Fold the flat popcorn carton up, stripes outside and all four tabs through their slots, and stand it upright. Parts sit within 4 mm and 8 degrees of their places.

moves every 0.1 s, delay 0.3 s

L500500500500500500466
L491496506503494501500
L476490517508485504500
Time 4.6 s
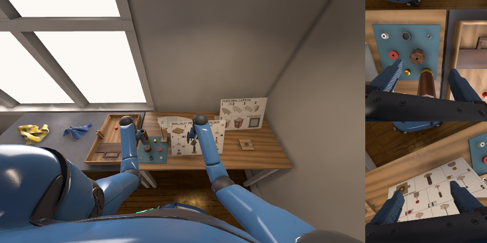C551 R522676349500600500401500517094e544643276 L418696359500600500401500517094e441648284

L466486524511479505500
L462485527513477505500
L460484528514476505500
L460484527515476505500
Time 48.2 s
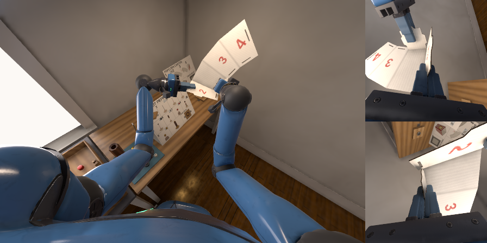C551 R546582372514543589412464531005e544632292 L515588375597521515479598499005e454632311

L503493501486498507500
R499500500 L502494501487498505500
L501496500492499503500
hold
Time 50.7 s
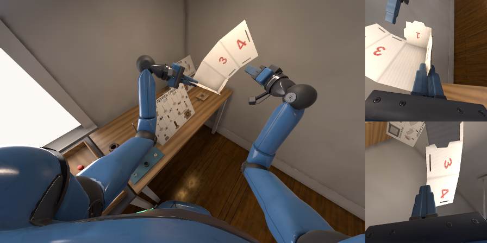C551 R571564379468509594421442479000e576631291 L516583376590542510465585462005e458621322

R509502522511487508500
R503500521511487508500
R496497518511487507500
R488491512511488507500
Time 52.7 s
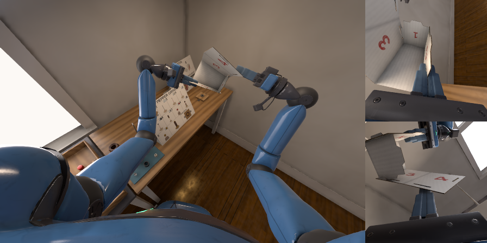C551 R549558361418487555457449425000e581632289 L516583376591541509465585462005e458621322

R479523503497513502500
R484521509498511502500
R491517511499508501500
R497512512499504501500
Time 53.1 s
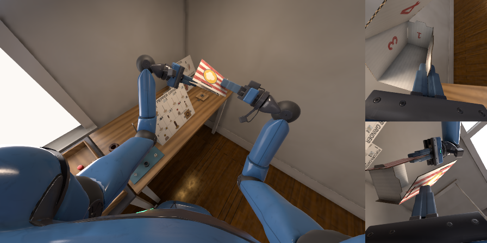C551 R538569357424492564448448432000e572640280 L516583376590542509464585462005e458621322

R500508512
R501504508
R500501503
hold
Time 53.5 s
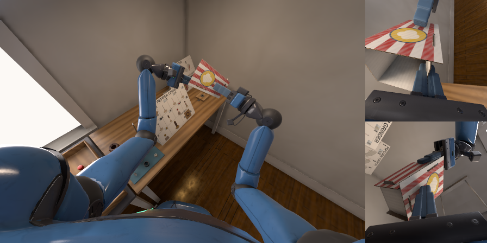C551 R535575362431492572443445439000e565645274 L516583376590542510465585462005e458621322

hold
R519500494500505500500
R539500487500509500500 L499500500
R549499485500511500500 L486504510503499502500
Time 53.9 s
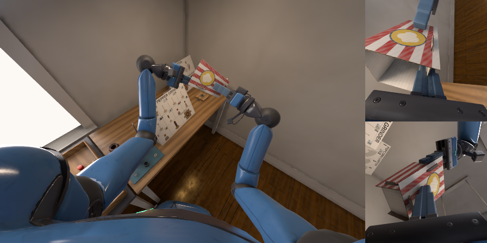C551 R535576363431492572443445439000e565645274 L516583377590542511465585461005e458621322

R551499486500512500540 L472507520506496506500
R547499488500511500500 L462508526506494508500
R539499489500509500500 L457508530507494508500
R523500494500506500500 L455506532507493508500
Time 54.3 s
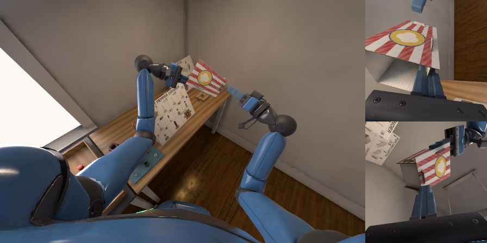C551 R551576359441492581435445447000e569646269 L511584380589544513463586464005e456621322

R508500498 L455505531506493508500
L455504530506493508500
L455504530506493508500
L455505529506493509500
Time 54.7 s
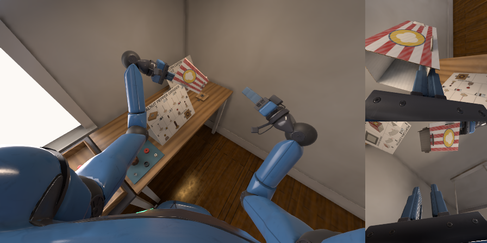C551 R566576355451492587430445455029e574647265 L493587393581552525456584468005e448617325

L454506528505493509500
L454508527505493510500
L454512526504493511500
L454516524503494512500
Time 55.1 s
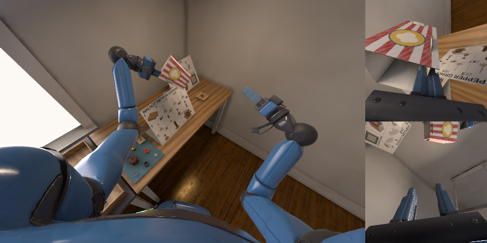C551 R566576355451492587430445455040e574647265 L472590406571560538448580470005e440612328

L454519522503495512500
L456522521503496513500
L457527518502496514500
L459531515501496515500
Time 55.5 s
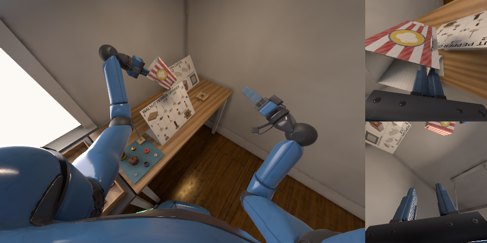C551 R566576355451492587430445455040e574647265 L451596417556568547438572469005e433607329

L460535513500497515500
L464539511499498515500
L467541509499499515500
L469544506499499515500
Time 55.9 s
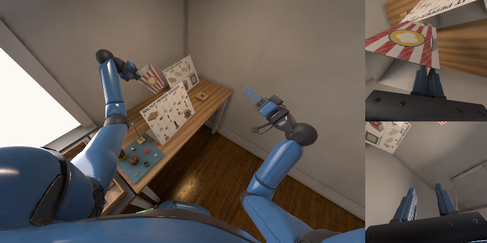C551 R566576355451492587430445455040e574647265 L432609424538577550426558467005e428605329

L472546504499499514500
L476548502498500514500
L479549501498500513500
L483550500498500511500
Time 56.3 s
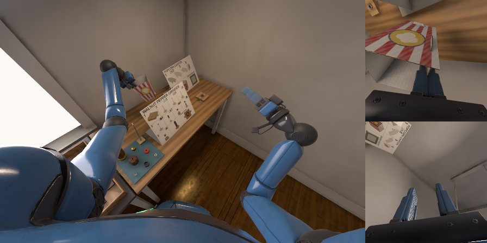C551 R566576355451492587430445455040e574647265 L417628427520585549415540465005e427607328

L486550499498500510500
L490550499499501508500
L493548499499501506500
L497536499
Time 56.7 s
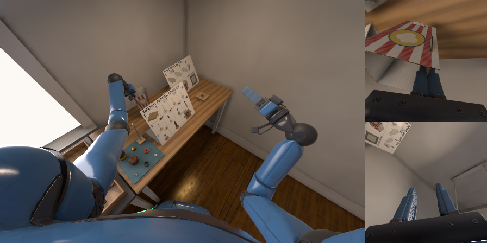C551 R566576355451492587430445455040e574647265 L408649428504589546409523464005e428611326

L500522500
L501514500500500501500
L501510499
hold
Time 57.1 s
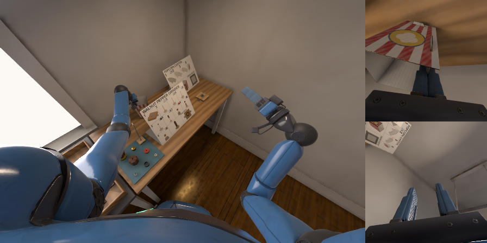C551 R566576355451492587430445455040e574647265 L405667427498590544408515465005e429613325

L500501500
L500501500
hold
L500501500501500500521
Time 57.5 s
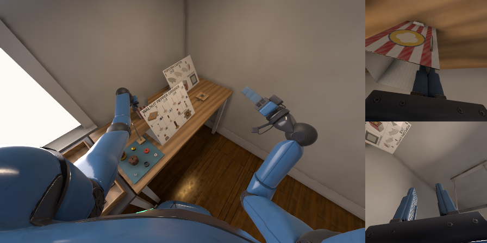C551 R566576355451492587430445455040e574647265 L405671427497590544407515465005e429613325

hold
hold
hold
hold
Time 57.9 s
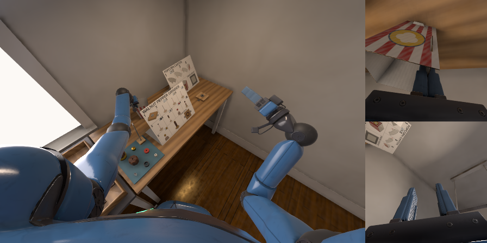C551 R566576355451492587430445455040e574647265 L405671427498590544407515465005e429613325

hold
L500496499
R500499499 L501482493
L501467487
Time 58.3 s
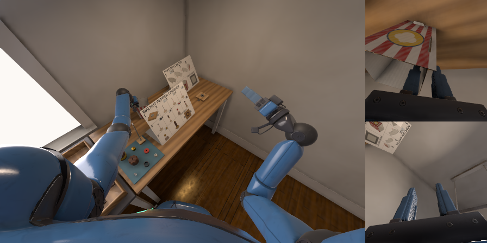C551 R566576355451492587430445455040e574647265 L405671427498590545407515465026e429613324

L500458483
L500454481499500500524
L501457482
L501464485
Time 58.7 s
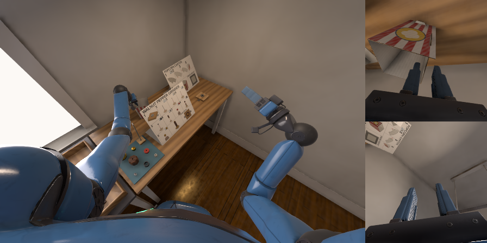C551 R566576355451492587430445455040e574647265 L405661424497589545407515465026e430618322

L500480491
L500493497
L500499500
hold
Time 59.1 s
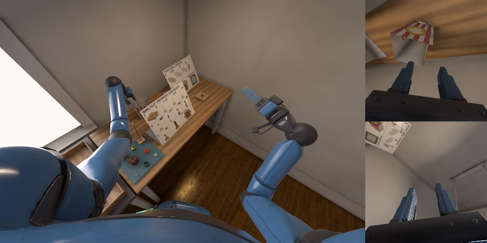C551 R566576355451492587430445455040e574647265 L406644417497589545407515465050e429621319

hold
hold
hold
hold
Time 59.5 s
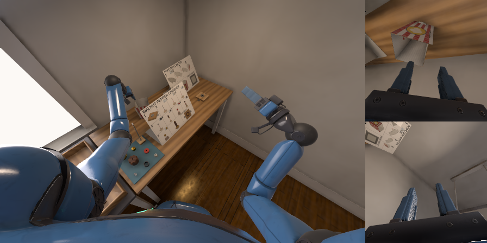C551 R566576355451492587430445455040e574647265 L406644416497590544408515465050e429620319

hold
hold
hold
hold
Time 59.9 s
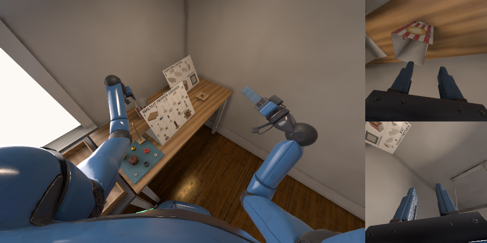C551 R566576355451492587430445455040e574647265 L406644416497590544408515465050e429620319

hold
hold
hold
hold
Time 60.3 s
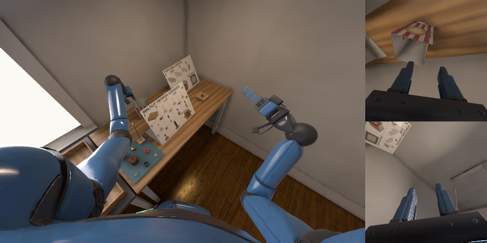C551 R566576355451492587430445455040e574647265 L406644416497590544408515465050e429620319

done
